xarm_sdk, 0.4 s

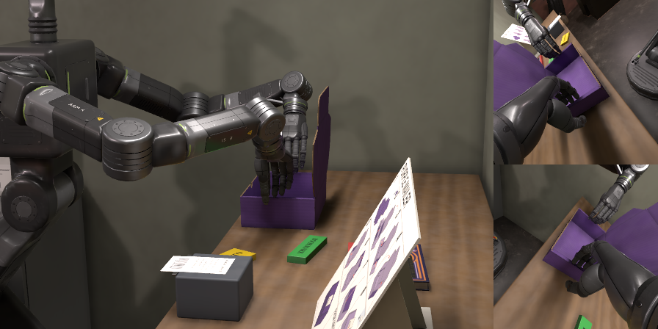R 522 -59 936, 1 3 -100, 6 100 3, 39, tips 15 19 124, 21 73 124, 4 74 124, -12 75 122, -28 77 109. L 539 229 933, 1 -2 -100, 6 100 -2, 39, tips 15 -20 124, 21 -74 125, 4 -72 123, -12 -75 122, -28 -77 109. Base. Camera 729 -1748 1398, -14 96 -22, 99 14 -2
right.set_servo_cartesian([522.2, -59.1, 936.3, 178.4, 0.4, 176.7])
right.set_gripper_position(348)
right.move_thumb(14.9, 19.2, 124.3)
right.move_index(21.2, 73.1, 124.3)
right.move_middle(4.2, 73.9, 124.3)
right.move_ring(-12.2, 75.2, 121.7)
right.move_little(-27.6, 77.1, 108.9)
left.set_servo_cartesian([538.5, 228.7, 933.1, -179.1, 0.8, 176.7])
left.set_gripper_position(343)
left.move_thumb(15.3, -19.6, 124.2)
left.move_index(20.9, -74.3, 125.1)
left.move_middle(3.9, -72.3, 122.6)
left.move_ring(-12.1, -75.3, 121.5)
left.move_little(-27.6, -77.0, 109.3)
base.move(0.0, 0.0, 0.0)

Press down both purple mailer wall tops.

right.set_servo_cartesian([521.3, -62.4, 921.9, 180.1, 0.1, 176.8])
right.set_gripper_position(364)
right.move_thumb(15.0, 18.2, 123.5)
right.move_index(21.2, 75.2, 126.3)
right.move_middle(3.2, 74.9, 126.4)
right.move_ring(-12.2, 75.7, 121.6)
right.move_little(-27.7, 76.7, 109.0)
left.set_servo_cartesian([537.8, 230.7, 924.6, -179.9, 0.1, 176.8])
left.set_gripper_position(360)
left.move_thumb(15.4, -19.2, 123.9)
left.move_index(20.9, -74.2, 125.2)
left.move_middle(3.9, -76.5, 127.9)
left.move_ring(-12.1, -75.1, 121.5)
left.move_little(-27.8, -77.2, 109.3)
base.move(0.0, 0.1, 0.0)
